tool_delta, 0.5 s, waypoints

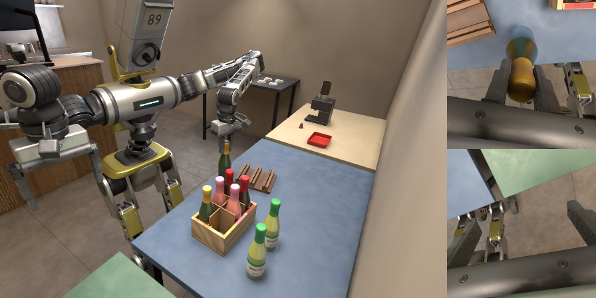R -304 322 390, 0 100 0, -68 0 -73, 110. L 25 455 811, 0 100 0, -78 0 -62, 27. Base. Camera 663, 2 49 87, 100 -4 0

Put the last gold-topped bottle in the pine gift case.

R500500500 L546568354500500500473 B500500500
